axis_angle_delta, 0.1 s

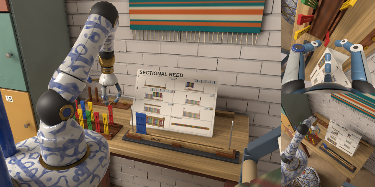R 464 244 152, -2 1 -100, 94 34 -1, 42, tips 0 -29 146, 25 15 146, -25 14 146. Base. Camera -251 -632 664, 67 63 -39, 67 -74 -3

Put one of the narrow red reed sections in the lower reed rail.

position: 0.0 -0.1 -0.5; rotation: 0.29 -0.96 0.00 0.5; gripper: 3.4; thumb: 0.0 0.4 0.0; index: -0.4 -0.2 0.0; middle: 0.4 -0.2 0.0
